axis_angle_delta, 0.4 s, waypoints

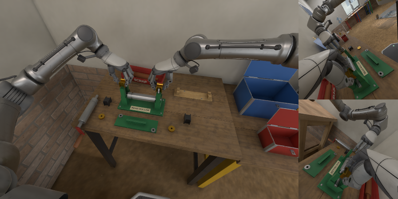R 595 42 154, -2 7 -100, -3 100 7, 24, tips 15 30 134, 25 71 135, 6 70 135, -11 69 132. L 599 223 153, -1 -8 -100, 8 99 -8, 24, tips 15 -31 134, 25 -71 135, 7 -71 135, -11 -71 131. Base. Head 9 47. Camera 135 14 573, 66 11 -74, 16 -99 0

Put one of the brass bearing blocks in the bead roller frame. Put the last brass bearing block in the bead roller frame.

right position: 0.1 0.0 -3.6; rotation: -0.28 -0.86 -0.42 0.1; gripper: 1.0; thumb: 0.1 2.0 -0.6; index: -0.1 -1.1 -0.3; middle: 0.0 -0.5 -0.2; ring: 0.0 -0.5 -0.2
left position: 0.0 0.0 -3.6; rotation: 0.10 -0.98 0.19 0.1; gripper: 0.9; thumb: -0.2 -1.9 -0.6; index: -0.1 1.1 -0.3; middle: 0.0 0.6 -0.2; ring: 0.0 0.2 -0.1
base: 0.0 0.0 0.0
